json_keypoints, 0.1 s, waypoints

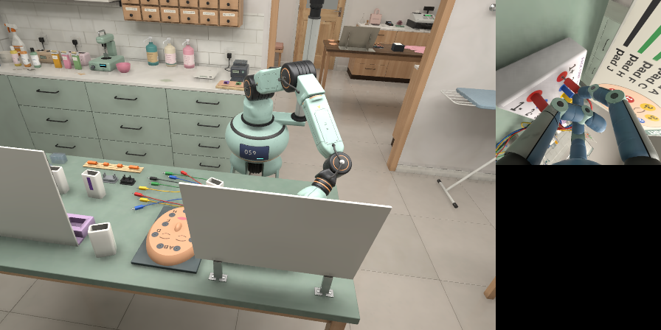R 694 170 99, 66 -51 -55, 45 -32 83, 13, tips 0 29 102, 7 4 143, -7 3 143. Base. Camera 1378 95 755, -84 -8 -54, -12 99 4
{"arm": {"points": [614.8, 231.2, 165.8, 686.3, 175.1, 85.6, 701.4, 164.6, 113.3], "thumb": [0.0, 28.7, 102.1], "index": [6.6, 4.4, 142.5], "middle": [-6.5, 3.1, 143.1]}, "base": [0.0, 0.0, 0.000]}

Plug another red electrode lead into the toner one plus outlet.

{"arm": {"points": [615.0, 231.1, 164.0, 689.3, 173.0, 89.2, 698.4, 166.7, 105.8], "thumb": [0.0, 28.5, 102.1], "index": [-4.7, 0.5, 136.2], "middle": [4.2, -0.2, 136.5]}, "base": [0.5, -0.2, 0.000]}
